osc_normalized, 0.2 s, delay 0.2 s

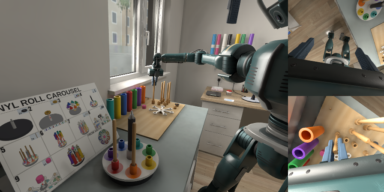R 241 -746 176, -1 -20 -98, -100 5 0, 11. L 401 115 503, 0 0 -100, 0 -100 0, 110. Base. Camera 699 343 426, -31 -91 -29, -95 32 4

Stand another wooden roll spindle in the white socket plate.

[0.153, 0.135, 0.089, 0.001, -0.002, 0.101, 1.00, 0.000, 0.000, 0.000, 0.000, 0.000, 0.000, -1.00, 0.000, 0.000, 0.000]
